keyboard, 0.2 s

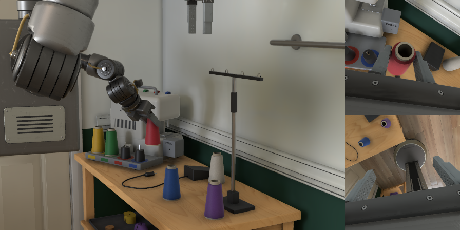R 68 5 1311, 0 100 0, 27 0 -96, 110. L -75 345 1860, 50 64 58, 76 0 -65, 42. Base. Camera 544, 0 17 99, 100 0 0

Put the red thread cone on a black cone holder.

L> a30 r11 w34 q6 x3
